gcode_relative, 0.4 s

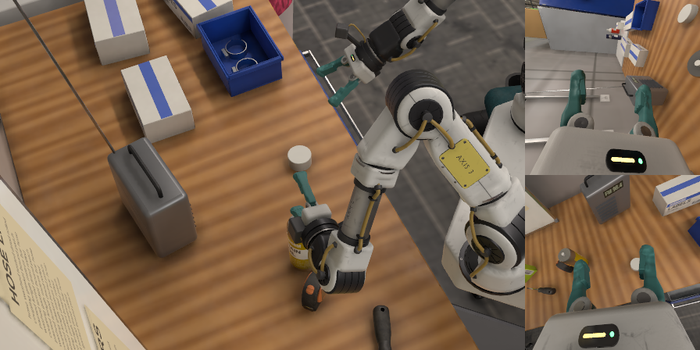R 479 -100 294, 65 51 -56, 61 -79 -1, 72. L 422 194 325, 69 -72 -11, 4 19 -98, 72. Camera 22 1029 1601, 30 -53 -79, -91 -40 -8

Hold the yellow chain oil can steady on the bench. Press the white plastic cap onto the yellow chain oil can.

T1 G91 G1 X16.7 Y-9.5 Z-47.0 A-3.9 B5.6 C-2.9 S72.0
T2 G91 G1 X-10.4 Y-7.5 Z-50.8 A-24.2 B18.4 C0.7 S72.0
